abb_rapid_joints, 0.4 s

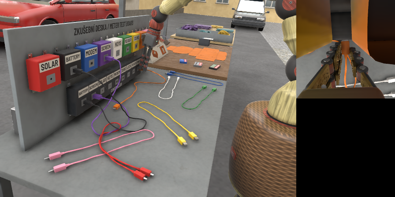R joints 37 26 25 73 6 44 -25, 617 -415 93, 20 -6 -98, -28 -96 0, 17. Torso joints 107. Base. Camera 539 814 435, 3 -92 -39, -99 -7 8
MoveAbsJ [37.0,25.9,25.3,73.4,6.2,44.2,-24.7], vmax, fine, tool0;
g_MoveTo 16.9;
Set_torso [107.3];
Set_base [0.0,0.0,0.0];

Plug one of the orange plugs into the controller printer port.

MoveAbsJ [36.6,27.5,24.7,71.5,6.4,44.6,-24.6], vmax, fine, tool0;
g_MoveTo 7.6;
Set_base [0.1,0.0,0.0];
